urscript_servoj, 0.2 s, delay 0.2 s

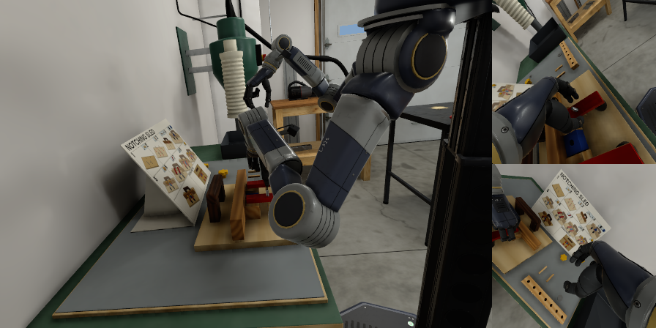R joints 47 67 -43 97 71 -99 -8, 503 -219 296, 0 0 -100, 77 64 0, 42, tips 15 18 124, 23 75 125, 6 75 125, -10 40 66, -22 39 60. L joints 41 41 -77 106 56 -75 -18, 406 19 93, -3 -1 -100, -36 93 0, 38, tips 15 -20 124, 24 -73 125, 6 -73 125, -10 -40 64, -21 -40 58. Torso joints 633. Base. Camera 131 722 417, 41 -85 -33, -91 -40 -11
servoj([0.8230, 1.1723, -0.7496, 1.6945, 1.2437, -1.7319, -0.1321]) # right
rq_move(144) # right
set_thumb([0.015, 0.018, 0.124]) # right
set_index([0.023, 0.075, 0.125]) # right
set_middle([0.006, 0.075, 0.125]) # right
set_ring([-0.010, 0.040, 0.066]) # right
set_little([-0.022, 0.039, 0.060]) # right
servoj([0.7219, 0.7169, -1.3502, 1.8456, 0.9735, -1.3129, -0.3107]) # left
rq_move(154) # left
set_thumb([0.015, -0.020, 0.124]) # left
set_index([0.024, -0.073, 0.125]) # left
set_middle([0.006, -0.073, 0.125]) # left
set_ring([-0.010, -0.040, 0.064]) # left
set_little([-0.021, -0.040, 0.058]) # left
set_torso([0.633])
set_base([0.000, 0.000, 0.0000])

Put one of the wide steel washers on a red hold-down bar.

rq_move(143) # right
set_little([-0.021, 0.039, 0.060]) # right
servoj([0.6841, 0.7758, -1.2780, 1.9022, 0.9864, -1.3816, -0.2006]) # left
rq_move(152) # left
set_ring([-0.010, -0.040, 0.066]) # left
set_little([-0.021, -0.039, 0.059]) # left
